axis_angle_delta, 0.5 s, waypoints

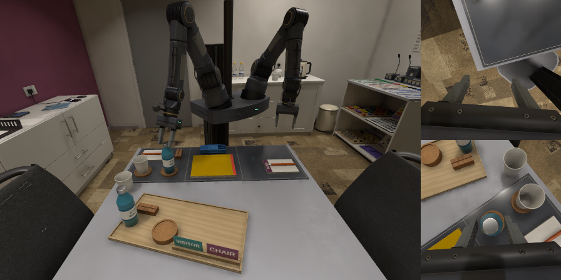R 212 -550 165, 20 -41 -89, -90 -43 0, 48. L 364 95 133, -1 0 -100, -82 -57 1, 76. Base. Camera 982 -809 581, -74 49 -46, 56 83 -3

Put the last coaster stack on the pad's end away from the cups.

right position: 1.9 1.1 4.7; rotation: 0.82 0.43 0.38 14.2
left position: 0.0 0.0 0.0; rotation: -0.56 -0.82 -0.12 0.4
